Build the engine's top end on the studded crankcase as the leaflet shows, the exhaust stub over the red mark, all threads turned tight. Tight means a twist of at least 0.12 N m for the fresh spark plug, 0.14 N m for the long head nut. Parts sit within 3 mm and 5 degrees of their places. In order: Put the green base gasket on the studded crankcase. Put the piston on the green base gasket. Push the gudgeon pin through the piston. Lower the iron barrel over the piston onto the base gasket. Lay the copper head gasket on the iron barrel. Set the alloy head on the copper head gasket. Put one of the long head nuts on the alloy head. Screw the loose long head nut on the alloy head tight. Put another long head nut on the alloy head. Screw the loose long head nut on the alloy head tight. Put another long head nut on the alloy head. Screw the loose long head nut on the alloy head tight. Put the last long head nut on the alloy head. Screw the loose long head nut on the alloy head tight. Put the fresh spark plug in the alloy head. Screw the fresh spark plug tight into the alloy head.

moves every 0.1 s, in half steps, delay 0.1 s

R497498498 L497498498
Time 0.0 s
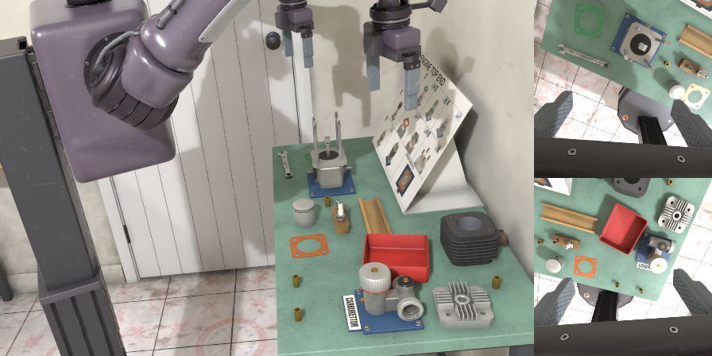C528 R544597492500600500535500406110e500514431 L507606594500600500535500406110e433522603

B501504501
B504514503
B508527505
R497500510 B511539508
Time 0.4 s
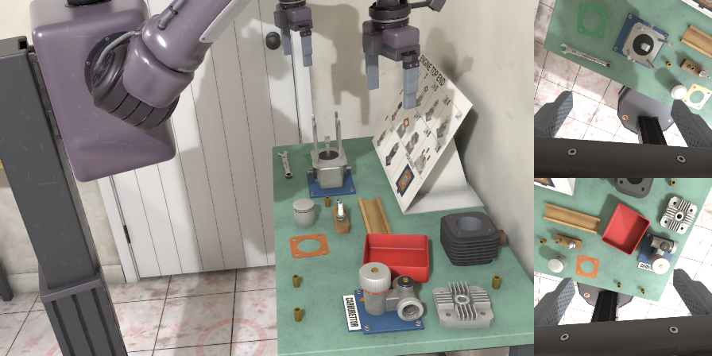C528 R544596497500600501536501407110e500514437 L506605599500600501536501407110e432522609

B513547510
B514551511
B514550510
B512544509
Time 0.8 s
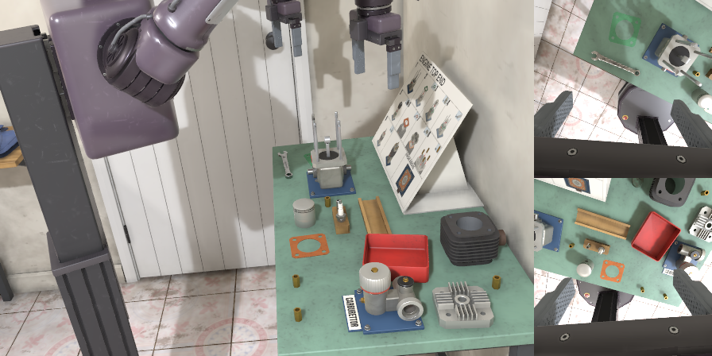C528 R541597527500600499539500408110e500514463 L500606628500600499539499408110e426523632

B510535507
B507523505
L501496488 B503510503
hold
